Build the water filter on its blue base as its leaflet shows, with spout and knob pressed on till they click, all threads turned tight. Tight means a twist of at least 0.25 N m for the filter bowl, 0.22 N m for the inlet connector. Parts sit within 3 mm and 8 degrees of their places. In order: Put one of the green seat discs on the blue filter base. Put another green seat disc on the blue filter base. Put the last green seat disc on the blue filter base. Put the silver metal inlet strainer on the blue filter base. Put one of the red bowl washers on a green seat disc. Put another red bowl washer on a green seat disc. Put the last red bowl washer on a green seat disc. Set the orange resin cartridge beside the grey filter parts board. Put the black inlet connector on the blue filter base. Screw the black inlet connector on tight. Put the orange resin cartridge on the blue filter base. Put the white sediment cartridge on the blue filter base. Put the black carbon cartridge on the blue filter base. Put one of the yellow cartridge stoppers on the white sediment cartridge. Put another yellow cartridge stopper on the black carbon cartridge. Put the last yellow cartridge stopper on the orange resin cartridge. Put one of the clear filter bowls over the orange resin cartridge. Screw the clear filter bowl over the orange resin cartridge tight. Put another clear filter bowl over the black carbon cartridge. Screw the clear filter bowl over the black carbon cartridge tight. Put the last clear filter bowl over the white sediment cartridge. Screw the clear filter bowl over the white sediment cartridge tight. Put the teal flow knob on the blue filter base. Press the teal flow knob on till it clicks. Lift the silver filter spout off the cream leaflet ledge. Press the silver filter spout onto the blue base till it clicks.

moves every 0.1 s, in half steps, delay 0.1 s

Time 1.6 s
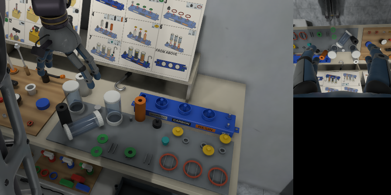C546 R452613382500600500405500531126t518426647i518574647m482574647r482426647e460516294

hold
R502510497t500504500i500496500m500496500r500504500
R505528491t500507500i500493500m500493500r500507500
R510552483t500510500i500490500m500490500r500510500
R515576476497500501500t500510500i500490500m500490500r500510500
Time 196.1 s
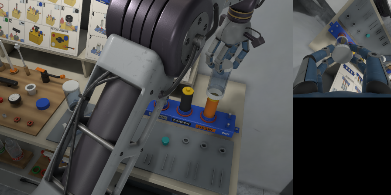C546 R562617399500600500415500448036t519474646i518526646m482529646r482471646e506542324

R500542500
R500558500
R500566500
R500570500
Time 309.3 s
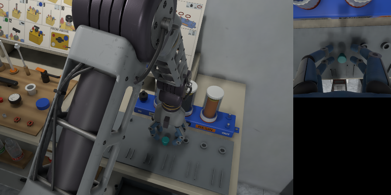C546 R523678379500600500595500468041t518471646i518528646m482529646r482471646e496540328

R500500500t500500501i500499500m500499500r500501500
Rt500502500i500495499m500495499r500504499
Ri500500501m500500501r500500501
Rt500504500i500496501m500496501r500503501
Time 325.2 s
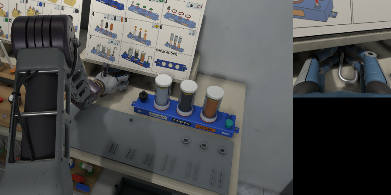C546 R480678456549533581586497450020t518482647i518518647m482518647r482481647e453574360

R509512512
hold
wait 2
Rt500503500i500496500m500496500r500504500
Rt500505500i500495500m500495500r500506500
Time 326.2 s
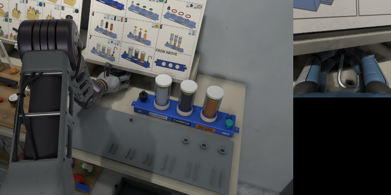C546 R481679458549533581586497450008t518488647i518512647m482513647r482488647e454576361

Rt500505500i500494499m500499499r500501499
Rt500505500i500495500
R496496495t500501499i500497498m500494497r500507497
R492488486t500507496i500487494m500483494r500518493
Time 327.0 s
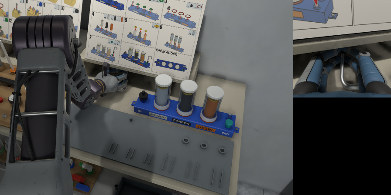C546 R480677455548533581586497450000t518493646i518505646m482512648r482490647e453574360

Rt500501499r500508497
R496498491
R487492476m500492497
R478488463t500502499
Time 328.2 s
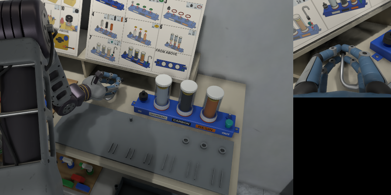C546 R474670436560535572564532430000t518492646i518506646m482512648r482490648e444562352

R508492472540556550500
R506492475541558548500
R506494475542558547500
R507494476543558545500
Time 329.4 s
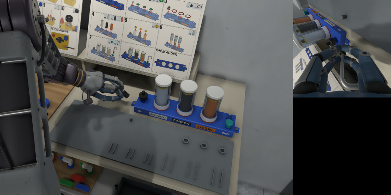C546 R480666417575564516434571524000t518492646i518506646m482512648r482490648e445554347

R510496476542568528500
R513494475541568525500
R514496473539570524500
R513496471536570525500
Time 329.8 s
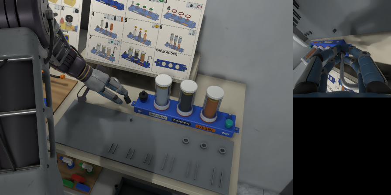C546 R482666412567574503446546570000t518492646i518506646m482512648r482490648e449551346

R513496471534570521500
R514496469529564518500
R514500469526558516500
R514504469519546511500
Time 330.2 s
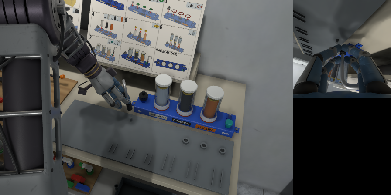C546 R484665405554584493485518597000t518492646i518506646m482512648r482490648e456547343

R511514474511528509500
R507514481504514505500
R504508490502504501500
hold
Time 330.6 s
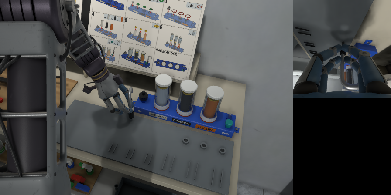C546 R486668399546588489509507599000t518492646i518506646m482512648r482490648e460545341

hold
hold
R501500503501500503500
R501500503502500508500
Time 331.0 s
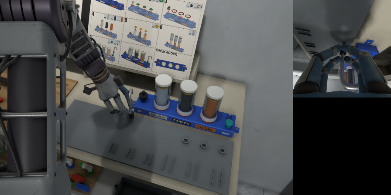C546 R487668399546588489509507599000t518492646i518506646m482512648r482490648e460544341

R502502504501500510500
R501506503
R500510500
R498510499
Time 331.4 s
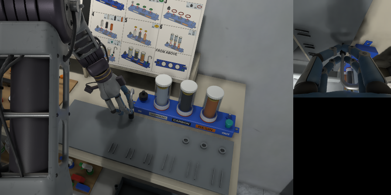C546 R487669400541591490509507599000t518492646i518506646m482512648r482490648e461544341

R500510500
R500512500
R500512500
R500510500
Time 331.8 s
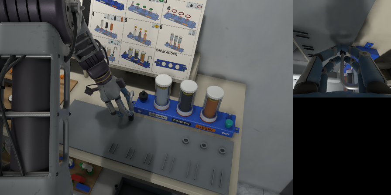C546 R487671400541591490509507599000t518492646i518506646m482512648r482490648e461545342

R500508500
hold
R500502500
hold
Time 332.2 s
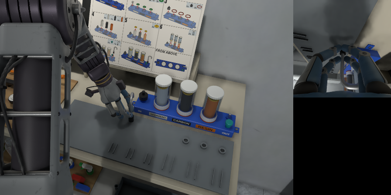C546 R487673400541591490509507599000t518492646i518506646m482512648r482490648e461546342

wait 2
Rt500499500i500501500m500496498r500504498
Rt500494501i500508501m500502499r500497499
Rt500490501i500512501m500506499r500492499
Rm500506499r500492499
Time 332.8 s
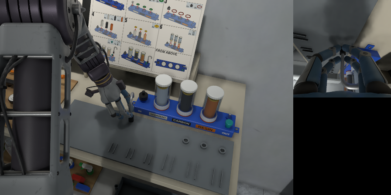C546 R487673400541591490509507599008t518487647i518512647m482514647r482487647e461546342

Rt500495500i500507500
Rr500497500
hold
hold
hold
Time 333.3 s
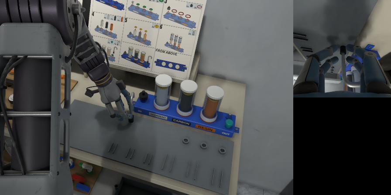C546 R487673400541591490509507599020t518482647i518518647m482519646r482482646e461546342

hold
R497498501
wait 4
R497498501
R487488502502502501500
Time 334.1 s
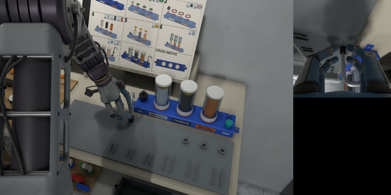C546 R486673400541591490509507599020t518482647i518518647m482519646r482482646e461546342

R476474504503506502500
R473458507510524504500
R474446508515544507500
R479444508520558510500
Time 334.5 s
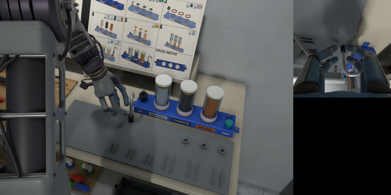C546 R481664401537592489526501596020t518482647i518518647m482519646r482482646e460542338

R483446508523568512500
R489448507523572512500
R496448507520572513500
R507456507519572514500
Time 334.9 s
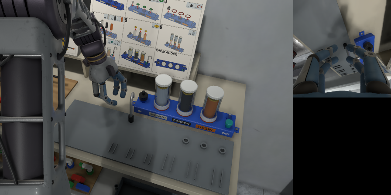C546 R478654403525596490567490574020t518482647i518518647m482519646r482482646e462538334

R522464506519574514500
R536478506519574514500
R544492506517572515500
R546502505514566516500
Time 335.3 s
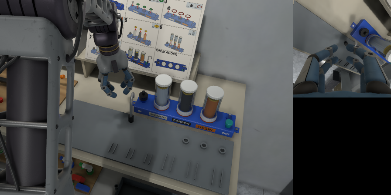C546 R484648404508600496598493518020t518482647i518518647m482519646r482482646e470534328

R543506503511554513500
R536516503507536507500
R527524502505518503500
R514518499
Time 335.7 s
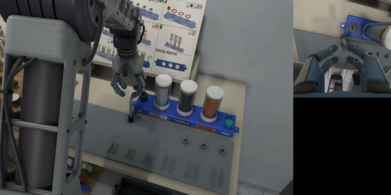C546 R492651405501600501599499488020t518482647i518518647m482519646r482482646e475535328

hold
R499500502500500500500
R499500502
R500502500497500501500
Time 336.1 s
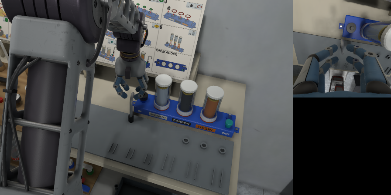C546 R492651405500600501599500488020t518482647i518518647m482519646r482482646e476535329

R501512505492502502500
R503526514486502503500
R503532511489502503500
R502532504
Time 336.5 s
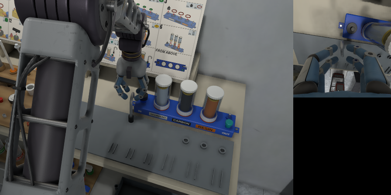C546 R493655406499600494599501487020t518482647i518518647m482519646r482482646e477538333

R500520500
hold
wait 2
Rt500502500i500498500m500499500r500501500
Rt500505500i500495500m500495500r500504500
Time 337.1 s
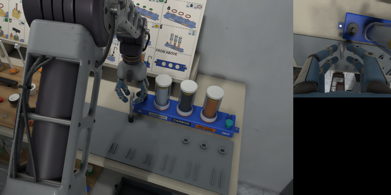C546 R493659406498600493599501486020t518482647i518518647m482519646r482482646e478541336

Rt500505500
Rt500505500i500495500m500495500r500505500
Rt500505500i500495500m500495500r500505500
Rt500505500i500495500m500495500r500505500
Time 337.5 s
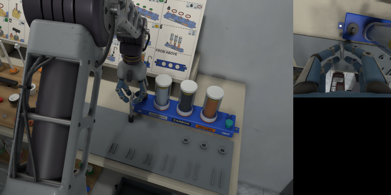C546 R493659406498600494599501486008t518488647i518513647m482513647r482487646e478541336

Rt500501500i500499500m500495500r500505500
Rt500502499i500497499m500498499r500501499
Rt500506497i500491496m500493497r500507497
Rt500510495i500486493m500488494r500512494
